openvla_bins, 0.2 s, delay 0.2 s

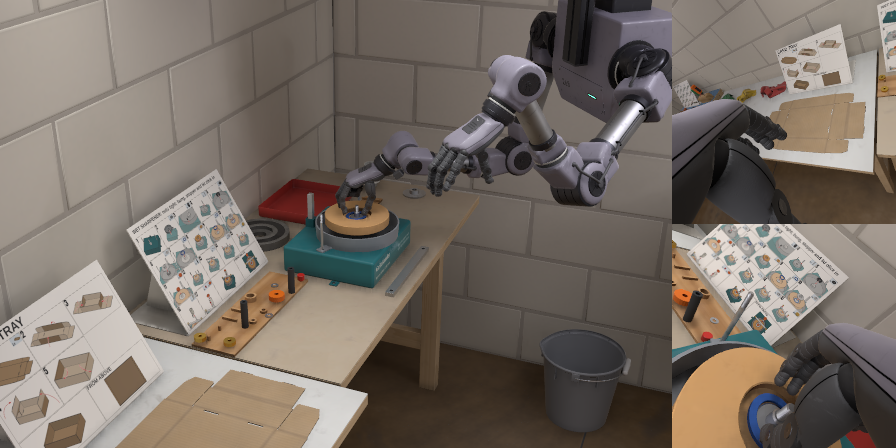R 52 -40 2518, -14 90 42, -99 -13 -7, 39, tips 15 20 124, 23 74 125, 5 74 125, -11 40 66, -27 38 60. L 240 -81 1738, 1 90 43, 96 -14 26, 96, tips 15 12 123, 26 -105 124, 5 -106 125, -16 -106 122, -40 -102 103. Base. Camera 1202, -1 -90 -43

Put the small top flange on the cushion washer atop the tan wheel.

131 128 128 128 128 128 103 128 128 128 128 128 128 128 128 128 128 128 128 128 128 128 128 128 128 128 128 128 255 128 128 128 128 128 128 128 128 128 128 128 128 128 128 128 128 128 128
